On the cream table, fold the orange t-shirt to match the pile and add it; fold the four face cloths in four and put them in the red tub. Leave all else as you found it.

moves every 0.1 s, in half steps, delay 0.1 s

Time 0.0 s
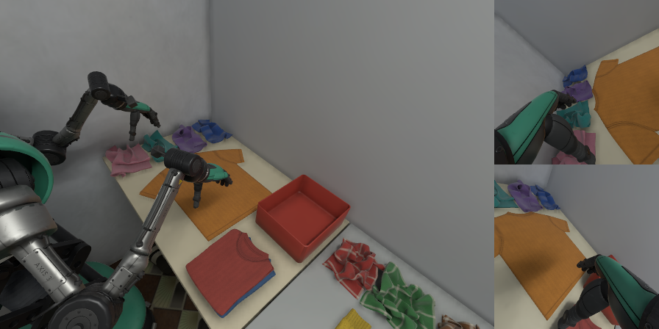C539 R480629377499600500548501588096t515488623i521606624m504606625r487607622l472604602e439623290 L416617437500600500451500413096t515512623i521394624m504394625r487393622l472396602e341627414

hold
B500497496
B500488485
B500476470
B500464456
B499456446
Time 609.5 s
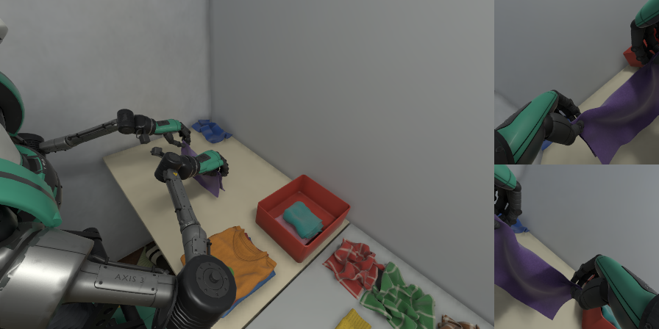C539 R486631404528590533558457569004t515541622i521560626m503561626r487555622l472556610e489598292 L452631442536590524425544451002t518457621i521440625m504442625r488446622l472444609e335622403

R551496544511500490500m501493497e501496520 L549494545507500487500
R549496540510500493500e496498520 L546498544506500490500
R546502539510500493500t502512496e496500520 L546504542506500490500
R547504541510500493500 L548502543506498490500
R547510541510500493500 L546508544506498490500
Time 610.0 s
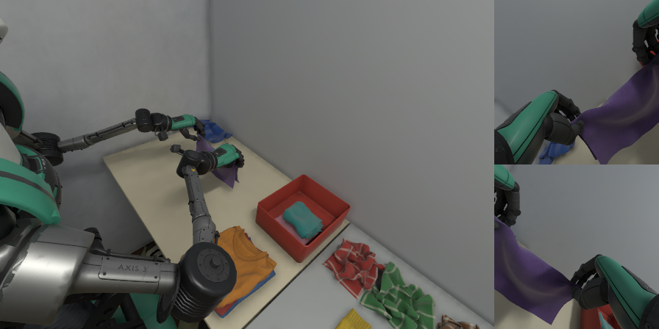C539 R498631415534585540555448565003t515542622i521560626m504561626r487555622l472556610e489597297 L465631453544585529429552453002t518457621i521440625m504441625r488446622l472444609e347623406

R546508539508500494500 L545508540506500490500
R539510534508500494500i499489496 L540510536506500490500
R530508525506500495500t502512495 L529508528505500493500
R520506517 L520506517
R511502508 L509502509
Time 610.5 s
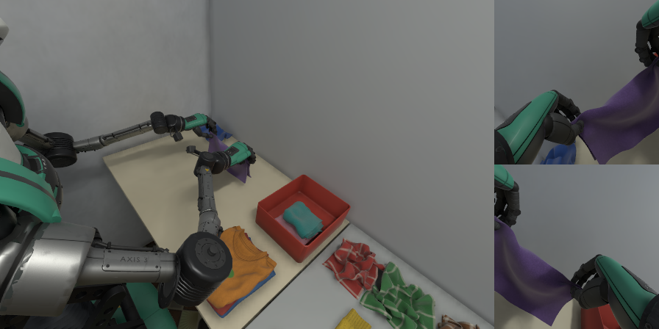C539 R508633424537582544553442562003t515542622i520560626m504561626r487555622l472556610e487599302 L474633461548581532432558456002t519457621i521440625m504441625r488446622l472444609e355622407

L504500503501500497500
R500500500502500499500
hold
hold
R499498498
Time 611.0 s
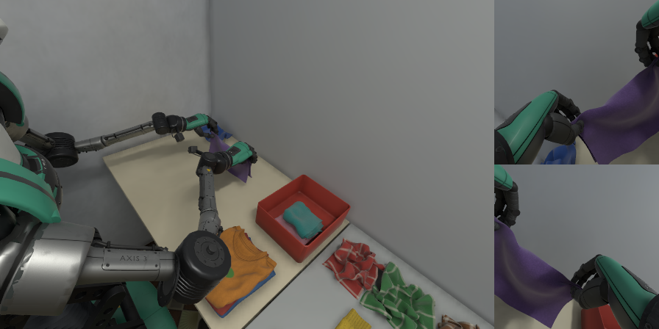C539 R508633424538581545553441562003t515542622i520560626m504561626r487555622l472556610e487599303 L475633462549581532432559456002t519457621i521440625m504441625r488446622l472444609e356622407

hold
hold
hold
hold
hold
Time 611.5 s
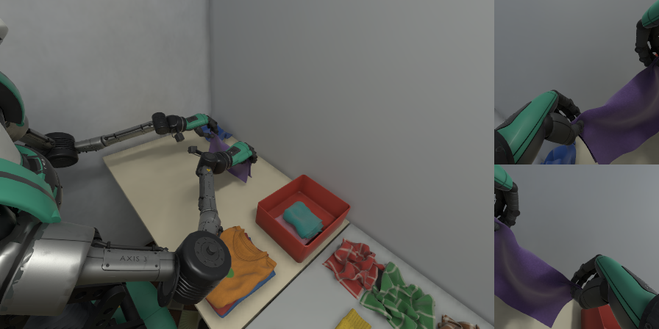C539 R508633424538581545553441562003t515542622i520560626m504561626r487555622l472556610e487599302 L475633462549581532432559456002t519457621i521440625m504441625r488446622l472444609e356622407

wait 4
R503504501 L501504502
R504510503 L502510504
R505518506e498500510 L505518506
R508524507499502498500 L508524507
R510526506 L509528509
R508528507 L508526507
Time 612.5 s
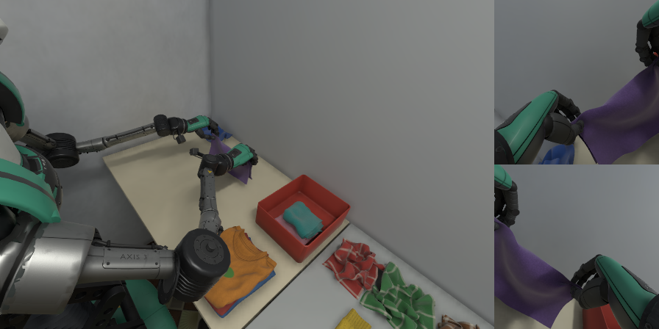C539 R510637425539581544553441561003t515542622i520560626m504561626r487555622l472556610e486600305 L476637463549581532432559456002t519457621i521440625m504441625r488446622l472444609e357623407

R507522505 L505520506500498500500
R504516504 L504514504
L502508504
R502502499
hold
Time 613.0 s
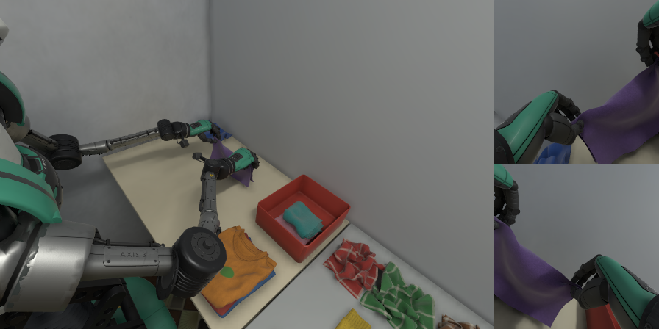C539 R511641426539581544553441561003t515542622i520560626m504561626r487555622l472556610e484601306 L477641464549581533433559455002t519457621i521440625m504441625r488446622l472444609e359623406

hold
hold
R437532446498500501500e499522453 L439534445499502503500
R377566392497500504500e491544411 L379568391498502505500
R338584359495500507500e481552395 L343586359496502509500
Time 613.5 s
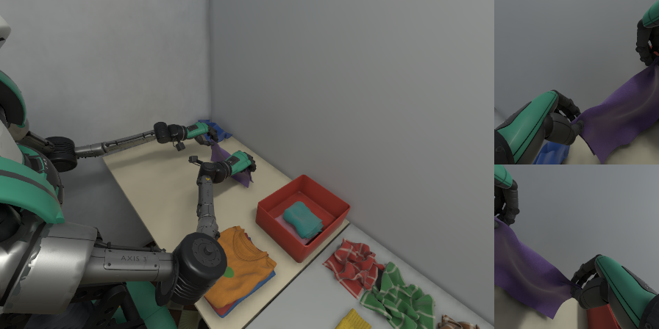C539 R500648417538582543553443562003t515542622i520560626m504561626r487555622l472556610e484605297 L467649455548582531431557455002t519457621i521440625m504441625r488446622l472444609e347627398

R349572367493500508500e477542413 L351570366494500510500
R379560397491500509500i500489496e478530437 L383558395492500511500
R418546429490500507500e482520460 L419544427494500510500
R451528460492500506500e489510479 L453526459496500509500
R471518477 L472518476496500506500
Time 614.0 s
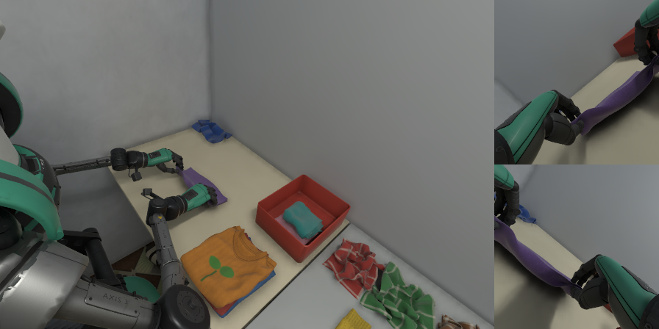C539 R473661393533587538557450565003t515542622i521560626m504561626r487555622l472556610e479612283 L440661431542587528427550453002t519457621i521440625m504441625r488446622l472444609e322626377

R486506489497500504500 L487506488497500504500
hold
hold
hold
R499500498 L499504498
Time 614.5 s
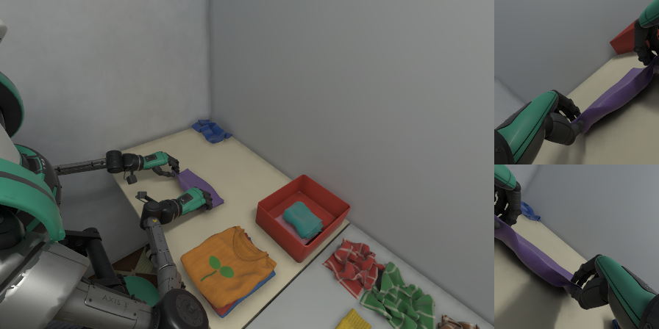C539 R472662392531587537557452566003t515542622i521560626m504561626r487555622l472556610e479612282 L438662430540588527427548452002t519457621i521440625m504441625r488446622l472444609e321625377

R496502497 L496506497
R495506494t502508497i500492497m500494497r500500499l500501500 L493508495t498495499i499507498m500503499r500498500l500498500
R493506495499500498500t501498501i500497499m500498499r500504499l500505500 L492506493t497505502i500501500m500499500r500494500l500494500
R492506493t500491502i500502500m500501499r500508499l500506500 L492504493t497512503i500497500m500496500r500491500l499491500
R492502493t500491502l500506500 L492502493t497511502i500498500r500494500l501494500
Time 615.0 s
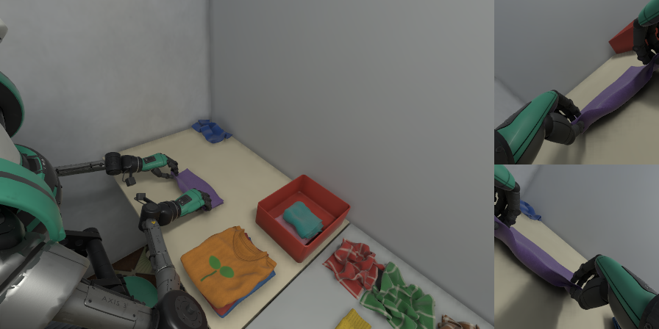C539 R470663391532587537557451566007t515538623i521560625m504560625r487559621l472560610e478613282 L437664429540588527427548452008t517462623i521440625m504440625r488440622l472438609e320625375

R492500493498500501500t500488501i500506500m501505500r500507500l500507500 L493500495t498513501i500494500m500494500r500493500l501493500
R492500493t500495500i500502500m500502500r500502500l500504500 L492500493498500501500t499505500i500498500m500498500r500498500l501498500
R492500493497500504500t500495500i500505500m500505500r500504500l500506500 L492498493497500504500t500505500i500495500m500495500r500495500l500495500
R492498493t500499500i500502500m500502500r500502500l500503500 L493498495t500501500i500497500m500497500
R495494494496498504500t500496500i500505500m500505500r500505500l500505500 L495494494498500505500t500503500i500496500m500496500r500496500l500496500
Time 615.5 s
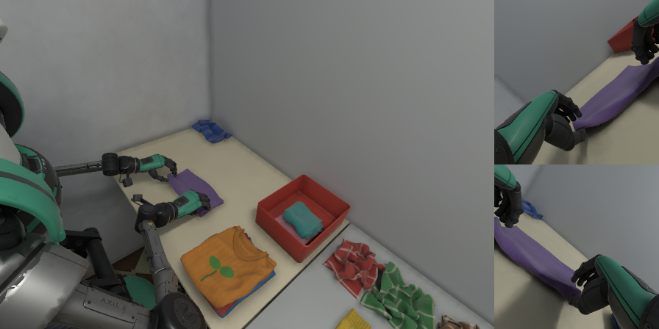C539 R468663389531588535558453567023t515528624i521566625m504566625r487566621l472568610e478613281 L435664427539589526426546451025t515473624i521433625m504433625r488433622l473431609e318624374

R495490494494498505500t500498500i500502500m500502500r500502500l500502500 L493490495496500506500r500497500l500497500
R496476496490498507500t500496500i500504500m500504500r500504500l500504500 L494476496492500511500t500502500i500498500m500498500
R495464498489496510500t500498500i500502500m500502500 L495466498491500513500
R497462499489496510500t500497500i500503500m500503500r500503500l500503500 L496462497491500513500t500501500r500499500
R497468499490496507500 L496470497494500510500
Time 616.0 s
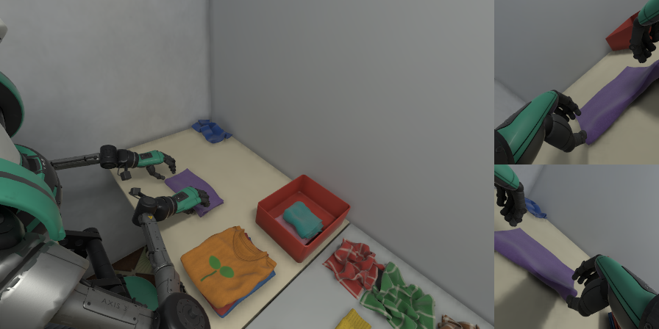C539 R467658387524593529559463572031t515524624i521570625m504570625r487571621l472573610e481610280 L433658426531593520422537449030t515476624i521430625m504430625r488430622l472428609e317622381

R497480499493494504500t500498500 L498478501496500506500
R499486503495492503500t500498500i500502500m500502500r501502500l500502500 L498486505497500504500
R499488507496486504500t500498500e519480502 L498488510496498504500
R499484512494480505500t500497500i500502500m500502500r500502500l500503500 L496484515496498506500
R500482513492474506500t500497500i500502500m500502500r500503500l500503500 L496478520496496506500
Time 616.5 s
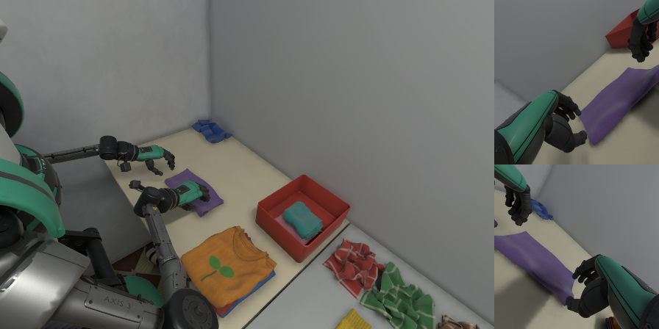C539 R466654388518595526552469579037t515521624i521573626m504573625r488573621l472575610e484606281 L432654427526595517421531447031t515476624i521430625m504430625r488429622l472428609e318622385

R499478516491468504500i500502500m500502500 L496474524496496506500
R498476519489464505500t500497500i500503500m500504500r500503500l500503500 L497474526495496507500
R498478519489464505500m500502500 L498474528495496507500e512492538
R497480521489464505500t500496500i500504500m500504500r500504500l500504500 L497474530495496507500
R497482521488464504500t500498500i500502500m500502500r500502500l500502500 L497476530495496507500
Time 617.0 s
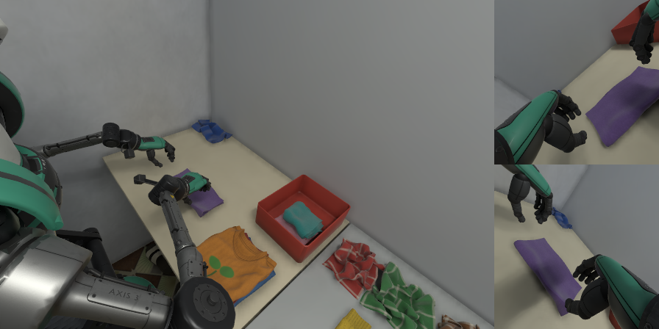C539 R465649393507598520527479594045t515517624i521577626m504577625r488577621l472580610e490597282 L431648434520597514421524443031t515476624i521430625m504430625r488429622l472428609e320620393

R497484521490464503500t500496500i500504500m500504500r500504500l500503500 L498480528496496506500
R496490520492466502500t500498500i500502500m500502500r500502500 L502484526497496504500
R495496521494468501500t500497500i500503500m500503500r500503500l500503500 L504486527497496504500
R495498522494468501500 L507488532
R495500525494468501500t500497500i500503500m500503500r500503500l501503500 L512490537498496501500
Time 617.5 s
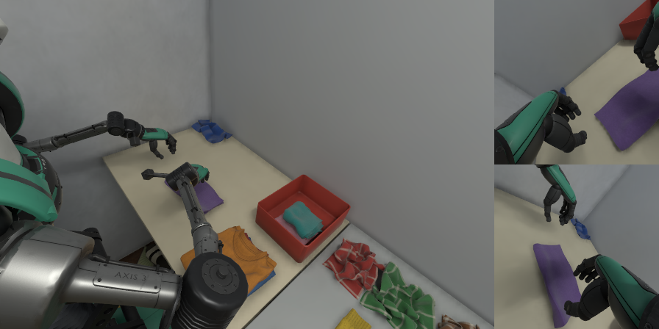C539 R464647398501599514499486599053t515513624i521581626m504581625r488582621l472584610e494589289 L432644441516598512422520440031t515476624i521430625m504430625r488429622l472428609e324620399

R495500530493466499500m500502500e509462545 L516490541500496500500
R495502530493464499500t501497500i500503500m500502500r500503500l500502500 L520490544498496501500
R495502530493464499500m500502500 L520490546
R493504530493464499500t500497500i500502500m500502500r500502500l500502500 L523492547500496500500
R493502530495464498500i500502500m500502500r500502500 L525492546501496502500
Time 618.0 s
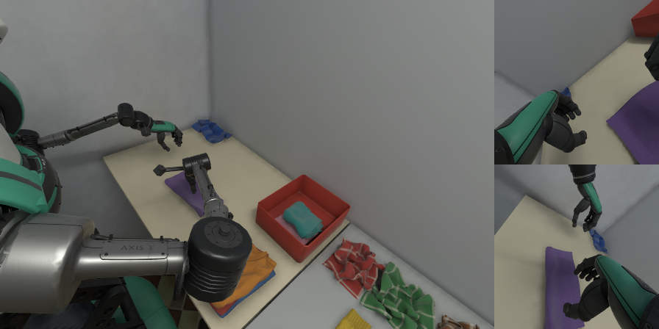C539 R462648405498600507468493595060t515510624i521584626m504584625r488585621l472587610e495582301 L436642452514598511424518438031t515476624i521430625m504430625r488429622l472428609e332619405

R493502530496464497500t500497500i500502500m500502500r500502500l500502499 L526492547
R492504529496466497500i500502500m500502500r500502500 L525492546500498500500
R493504526496470497500t500498500m500502500 L523492542500498500500
R494504523496472497500i500502500m500502500r500502500l500503499 L521492539500496500500
R494504519496476497500t500499500 L519494533
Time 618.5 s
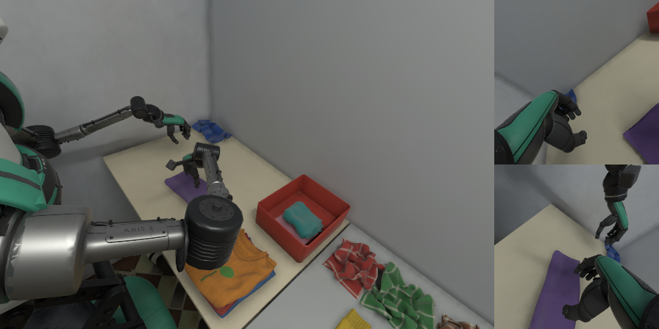C539 R460649412498600503443497582065t515507624i521587626m504587625r487588621l473586610e491583312 L443640463513598511425517436031t515476624i521430625m504430625r488429622l472428609e342618411

R495502516496480497500 L515496526500498500500
R496502511499486498500l499503499 L512496519
R497500508500492500500 L506496513
L503500505
hold
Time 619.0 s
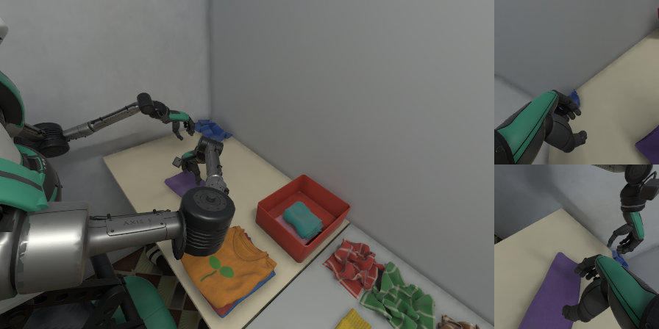C539 R460649415499600501434498575067t515506624i521588626m504588625r487589621l473587610e488584317 L445640468513599511426517435031t515476624i521430625m504430625r488429622l472428609e346617413

hold
hold
R497514504499498498500
R496530506499496498500
R494546510500494500500
R496550509e480522519
